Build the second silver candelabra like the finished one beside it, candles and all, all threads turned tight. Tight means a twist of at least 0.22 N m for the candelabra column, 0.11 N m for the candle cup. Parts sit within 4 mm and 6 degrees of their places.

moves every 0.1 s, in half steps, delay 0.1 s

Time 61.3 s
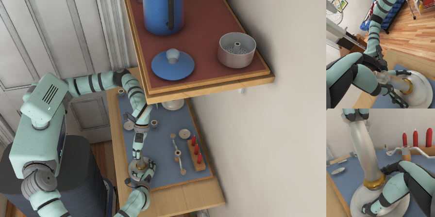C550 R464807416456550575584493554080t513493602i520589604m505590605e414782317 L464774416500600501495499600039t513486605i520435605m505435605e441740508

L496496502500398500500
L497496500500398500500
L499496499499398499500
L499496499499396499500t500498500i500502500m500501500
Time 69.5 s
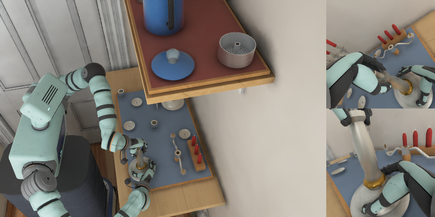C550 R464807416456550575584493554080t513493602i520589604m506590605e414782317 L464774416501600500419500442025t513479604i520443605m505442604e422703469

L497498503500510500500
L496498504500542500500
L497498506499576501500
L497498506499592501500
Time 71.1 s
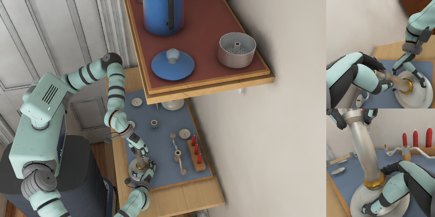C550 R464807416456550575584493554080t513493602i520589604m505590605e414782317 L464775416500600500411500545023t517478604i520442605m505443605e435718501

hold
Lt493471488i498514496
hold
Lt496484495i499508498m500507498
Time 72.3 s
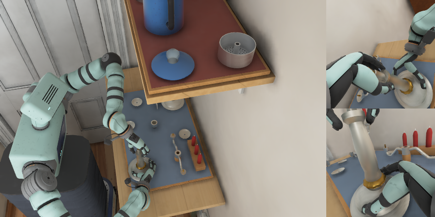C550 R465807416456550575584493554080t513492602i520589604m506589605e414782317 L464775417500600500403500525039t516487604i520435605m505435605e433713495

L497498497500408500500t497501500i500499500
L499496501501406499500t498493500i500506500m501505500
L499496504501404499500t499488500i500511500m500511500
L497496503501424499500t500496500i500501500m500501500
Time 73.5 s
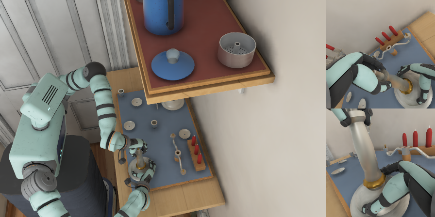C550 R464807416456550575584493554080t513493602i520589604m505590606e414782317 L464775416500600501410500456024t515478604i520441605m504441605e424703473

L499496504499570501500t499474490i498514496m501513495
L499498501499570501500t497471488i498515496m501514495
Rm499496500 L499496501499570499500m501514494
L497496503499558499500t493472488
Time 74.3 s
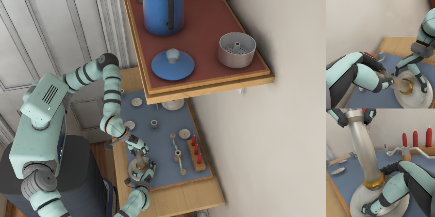C550 R464807416456550575584493554080t513493602i520589604m506590605e414782317 L464774416501600501402500520021t520476604i519443605m505442605e432712493

hold
Lt488474488i499511496
Lt487475489i499510497m500513495
hold
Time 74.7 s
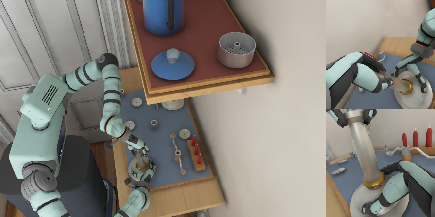C550 R464807416456550575584493554080t513493602i520589604m506590605e414782317 L464774416500600501402500520021t519476604i520444604m505442605e432712493

Rm498496501 Lt487475489
Li500507498
L503498506t490475489
Lt493476490i500501500m500515494
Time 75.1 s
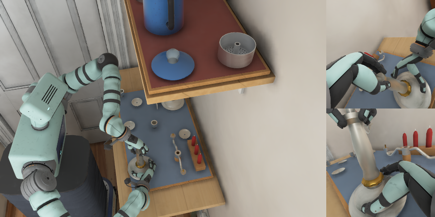C550 R464807416456550575584493554080t515493602i520589604m505591605e415782317 L463774416500600500402500521018t511476604i520450603m505441605e432712493

Rt495501500m499495501 Lt494477490
Lt494478491i500499500
Rm499494501
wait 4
Lt495477490
Rm499493501
hold
Rt494501500 Lt496476490i499501500
hold
hold
Rm499493500
hold
Li500502500m500516493
Rm499493501
hold
hold
Lt496477491i500500499m499515494
hold
Lt495478491i500499500
Rm499493502 Lt496477491i500500501
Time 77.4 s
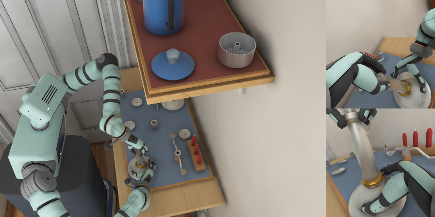C550 R464807416456550575584493554080t515493602i520589604m506590606e415782317 L463774416500600500402500521019t512476603i520448603m506441605e432712493

Lt496475489i500501500m499516493
hold
Rt494502500 Lt496476490
hold
hold
hold
Rt493501500
Rm498493501
hold
hold
hold
hold
Rm499494500
hold
Lt497476490
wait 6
Rm498494501
hold
hold
hold
hold
Rm499494502
hold
hold
hold
Lt498475490i500500501
hold
Rm499494500
Lt497476490
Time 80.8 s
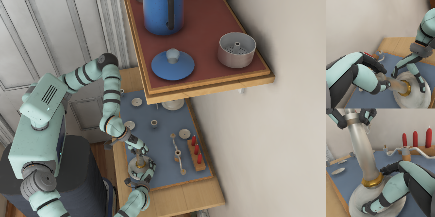C550 R464807416456550575584493554080t514493603i520589604m505590605e415782317 L463774416500600500402500521019t513476604i520448604m506441605e432712493

Lt497481493m499514495
L503498506500498500500t498492498m500506498
L503498506500496500500t500501500i500499500m500499500
hold
Rt495502499m498494501 Lt499500499i500498500m500498500
Lt498500499i500497500m500497500
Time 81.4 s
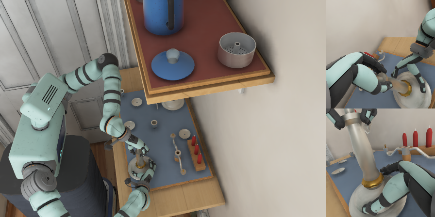C550 R464807416456550575584493554080t512493603i520589604m506589605e415782317 L464774416500600500402500520024t515480604i520446605m506440605e432712493

Rt496502500 Lt497503499i500494500m500495500
R497486500 L499482504t497508500i500488500m500493500
R499466499 L500460503499498501500t497508500i500490500m500496500
R505456489t500500501 L499446501t499506501i500494501m500499501
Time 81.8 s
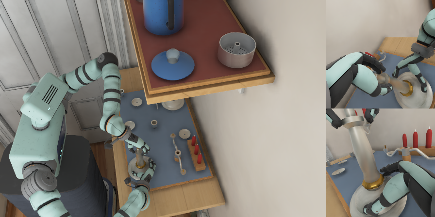C550 R465804416456550574584493554080t509494603i520589604m504585606e415780317 L464771416500600500402500519039t512486604i520436605m506433605e431710494

R514456477t503496501m501503500 L494438503t500502500m500501500
R519460468494502497500m501505499 L495436511t501499500
R520466467486504495500t503497500 L496436527t501500500i500499500m500499500
R520468467480506495500m501503499e504444490 L496448554t500506501i500493500m500493500
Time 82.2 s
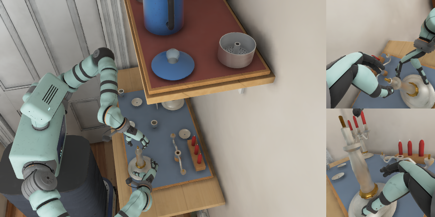C550 R469796409458555572584494553080t512490603i520589604m505588605e415773314 L464757419500600500402500519042t513488604i520434606m506434605e427704497

R522470471477510492500t501505501i500498501m501499500e505440491 L494464582t500512501i500487500m500487500
R530472492473510491500t500511501i500493501m501492500 L493478598t500512500i500487500m500487500
R539474515470510491500t500515501i500488501m500487500 L491490602
R546476530469512490500t500513500i500488500m500488500 L493498601
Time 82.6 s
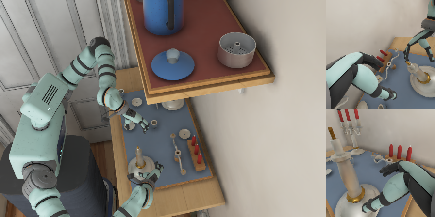C550 R476791406467570563588499548069t513500605i520582606m506582605e419760315 L462752438500600499402500519067t513500605i520420606m506420605e421704516

R546478536467512488500t500510500i500489500m500488500 L493502601t500502500
R546478538467512488500t500505500i500495500m500495500 L493504601
R545478540467514488500t500503500i500495500m500495500 L491506599
R544480541467514488500t500503500i500501500m500499500 L491512596
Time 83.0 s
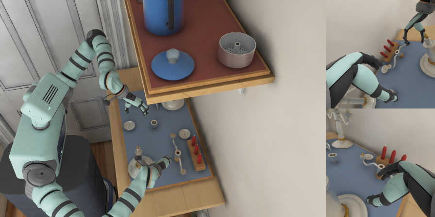C550 R488787414478586546592503539050t513509605i520572606m505572605e430751326 L461753460500600499402500519070t512502605i520420606m506419605e412710536

R545484543467512488500t500508500i500498500m500497500 L493514592
R546488544467512488500t500501500i500497500 L493514574
R545492543467512488500t500505500i500496500m500496500 L494514550
R544500541467512488500t500496500i500498500m500499500 L498508526
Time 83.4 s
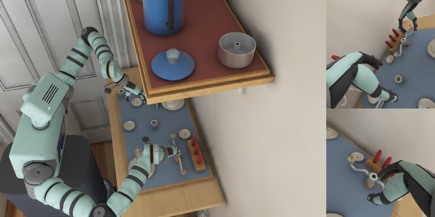C550 R499785422489596524596503529043t513513605i520569606m505569605e440744342 L460757477500600499402500519070t512502605i520420606m506419605e403717548

R542508540467512488500t500497500 L499500507
R533522532470512488500
R519532521474510489500
R506524511484506493500
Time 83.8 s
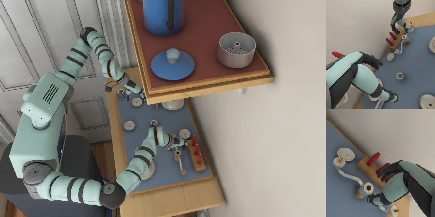C550 R507790429498600502598501520045t513511605i520568606m505569605e446742358 L460758478500600500402500519070t512502605i520420606m506419605e402717549

R500508503
R497500497
hold
hold
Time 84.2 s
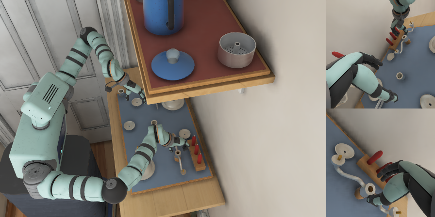C550 R507791429500600500598500519045t513510605i520568606m505569605e446742360 L460757478500600500402500519070t512502605i520420606m506419605e402717549

hold
R497500500
R496500499 L500496497
hold
R497498497
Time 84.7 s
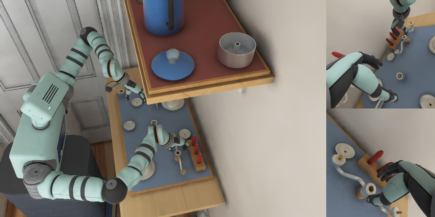C550 R507791429500600500598500519045t513510605i520568606m505569605e446743360 L460757478500600500402500519070t512502605i520420606m506419605e402717549

hold
hold
R499512499
R499526499
R499528499
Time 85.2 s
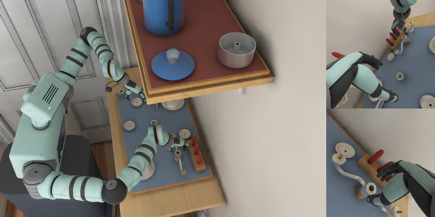C550 R507794429500600500598500519045t513510605i520568606m505569605e446744360 L460757478500600500402500519070t512502605i520420606m506419605e402717549

R499522499499498499500
R497518497
R497516497500500500500
hold
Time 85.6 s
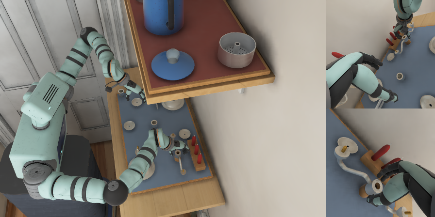C550 R507799429500600499598500520045t513510605i520568606m505569605e446747360 L460757478500600500402500519070t512502605i520420606m506419605e402717549

R497500500
Rt500503500i500497500m500497500
Rt500508500i500492500m500492500
Rt500512500i500488500m500488500
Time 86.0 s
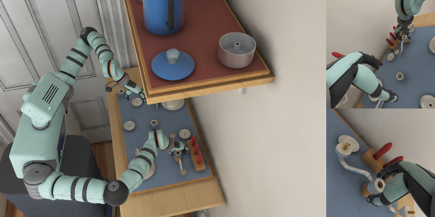C550 R507800429500600500598500520040t513513605i520566606m505566605e446747360 L460757478500600500402500519070t512502605i520420606m506419605e402717549

Rt500511500i500487500m500488500
Rt500510500i500494500m500495500
Rt500500499i500498499m500499499
Rt501508497i499496498m500497498
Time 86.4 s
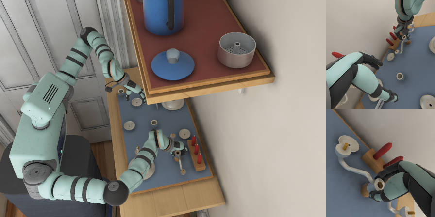C550 R507800429500600500598500520025t513520605i520557606m506558606e446747360 L460757478500600500402500519070t512502605i520420606m506419605e402717549

Rt501515495i499492497m500493497
R499492499t502519494i499490497m499491497
R499478499
R497462497
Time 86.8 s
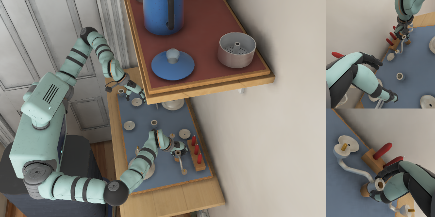C550 R508799429500600500598500520023t513521604i521556605m505557605e446747360 L460757478500600500402500519070t512502605i520420606m506419605e402717549

R496452499t501512497i498493498m500494498
R493444499t501514497m500493498
R484430496500498500500t501516496i498491498m500492497e493460496
R472420492500496500500t502518495m500491497
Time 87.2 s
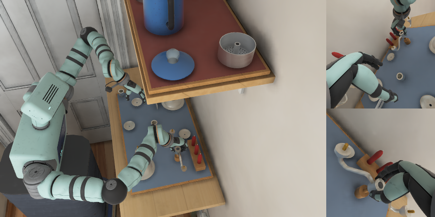C550 R506787429500600500598500520023t513521604i520557605m505557605e445740359 L460757478500600500402500519070t512502605i520420606m506419605e402717549

R454418487
R440418482500498500500
R433422481500496500500
R427426481
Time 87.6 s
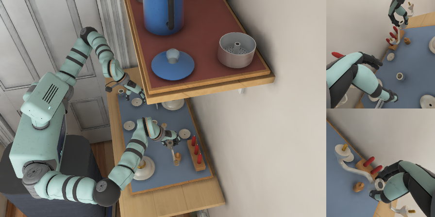C550 R494770425501600500597499523023t513521604i520556605m505557605e440729351 L460757478500600500402500519070t512502605i520420606m506419605e402717549

R425430481499496501500
R422434481
R417438480500496503500
R416444478
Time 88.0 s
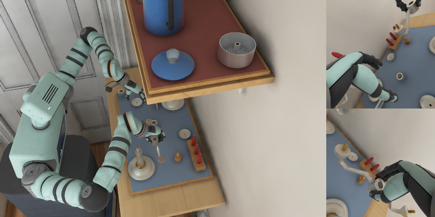C550 R477756421501600500597500526023t513521604i520556605m505557605e432719343 L460757478500600500402500519070t512502605i520420606m506419605e402717549

R423462479499498501500
R433482481499498501500
R457508487
R483526495
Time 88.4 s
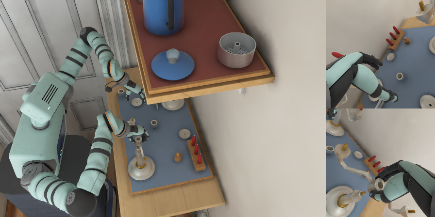C550 R464752417500600499596500527023t513521604i520556605m505557605e426715338 L460757478500600500402500519070t512502605i520420606m506419605e402717549

R494520500501498501500 L499498499
hold
hold
Rt500518495
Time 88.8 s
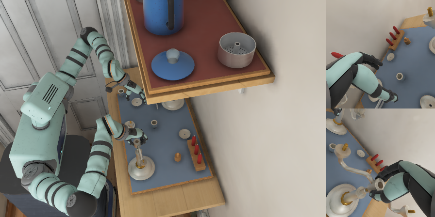C550 R463755417500600500596500528023t513521604i520556605m505557605e427716337 L460758478500600500402500519070t512502605i520420606m506419605e402717549

hold
hold
R499500499499504499500
R499504501497506497500
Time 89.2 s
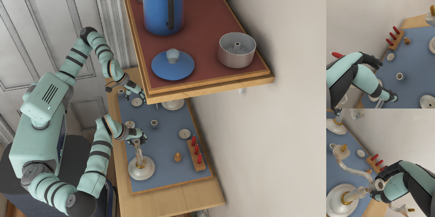C550 R463756417500600500596500527023t512521604i520556605m505557605e427716337 L460757478500600500402500519070t512502605i520420606m506419605e402717549

R497508503497504497500
R497510500
R496512499
R497514497
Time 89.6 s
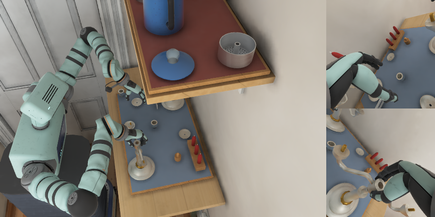C550 R463759418501600498597499525023t512521604i520556605m505557605e428716338 L460757478500600500402500519070t512502605i520420606m506419605e402717549

R499516499
R497514500
R497510500t503518495
R497512500
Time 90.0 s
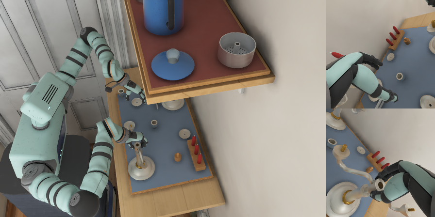C550 R463763418501600498597499525023t512521604i520556605m505557605e429718338 L460757478500600500402500519070t512502605i520420606m506419605e402717549

R497518500
R499522499
R497518497
R496514499
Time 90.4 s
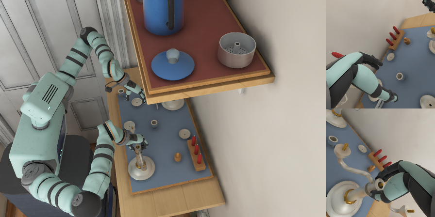C550 R463768418501600498597499525023t513521604i520556605m505557605e430720338 L460757478500600500402500519070t512502605i520420606m506419605e402717549

hold
hold
hold
R499498499500498500500t501513496i499493498m500493497 L495512514501488499500
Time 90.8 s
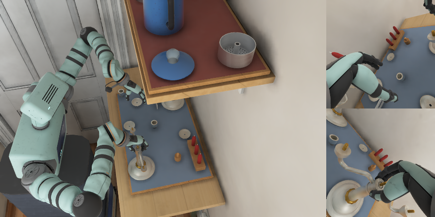C550 R463769418501600498597499525023t513521604i520556605m505557605e430721338 L460757478500600500402500519070t512502605i520420606m506419605e402717549

Rt500505499i500498499m500498499 L492528531501474499500
R499498499500498500500t500499500i500501500m500501500 L491536541500468500500
Rt500499500i500501500m500501500 L491538544500466500500
Rt500498500i500502500m500502500 L491540544500464500500
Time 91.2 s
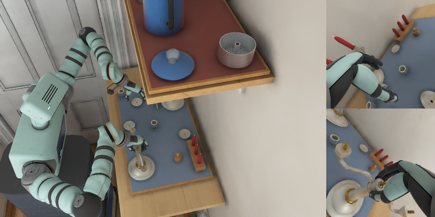C550 R463769418501600498596499527026t513519604i520558605m505558605e430721338 L459766486500600500400500496070t512502605i520420606m506419605e399719552

R497494500t500498500i500502500m500503500 L490540543500464500500
R496478499t500495500i500506500m500506500 L490540543501464501500
R497458497t500494500i500507500m500506500 L491542544503462500500
R501450493m500505500 L491540544501464499500
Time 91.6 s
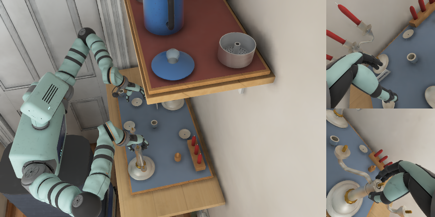C550 R463765418501600498596499527035t513515604i520563605m505564605e429719337 L457775496500600500405500468070t512502605i520420606m506419605e398722554

R504454484t500499500i500502500m500501500 L491540544500464500500
R517460461t500495500i500505500m500505500 L491540541501464501500
R529466437t500489500i500510500m500510500 L491540541503464500500
R536470421501500501500t500485500i500514500m500515500 L491542541501464499500
